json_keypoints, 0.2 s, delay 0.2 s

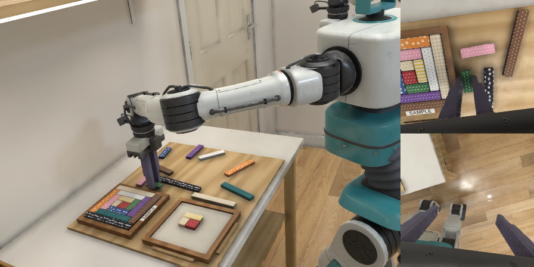R 316 -197 251, 0 0 -100, 0 -100 0, 128. L 464 491 40, 0 0 -100, 44 -90 0, 21. Camera -473 916 669, 75 -50 -43, -59 -80 -11
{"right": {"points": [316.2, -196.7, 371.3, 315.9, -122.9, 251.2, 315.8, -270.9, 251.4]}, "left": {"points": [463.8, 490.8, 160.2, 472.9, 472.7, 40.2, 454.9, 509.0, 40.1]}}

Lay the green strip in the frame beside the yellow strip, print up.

{"right": {"points": [315.9, -196.9, 371.4, 315.5, -123.1, 251.3, 315.5, -271.1, 251.4]}, "left": {"points": [409.0, 490.8, 186.4, 422.0, 478.3, 66.4, 396.7, 503.3, 66.4]}}
